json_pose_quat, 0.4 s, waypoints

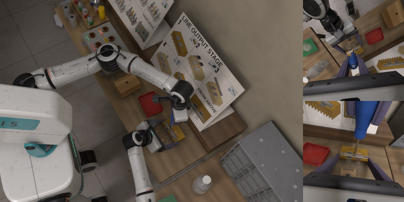R 534 22 28, 69 15 -71, 21 -98 0, 112. L 545 24 185, 0 0 -100, 18 98 0, 27. Base. Camera 258 -380 1415, 17 38 -91, 95 -32 4
{"right": {"position": [0.534, 0.022, 0.028], "rotation": [0.042, -0.919, -0.098, -0.380], "gripper": 0.112}, "left": {"position": [0.545, 0.024, 0.185], "rotation": [0.001, -0.089, -0.996, -0.001], "gripper": 0.027}, "base": [0.000, 0.000, 0.000]}

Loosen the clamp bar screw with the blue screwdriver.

{"right": {"rotation": [0.042, -0.918, -0.099, -0.381], "gripper": 0.102}, "left": {"position": [0.545, 0.024, 0.180], "rotation": [0.000, 0.172, -0.985, 0.000], "gripper": 0.000}}
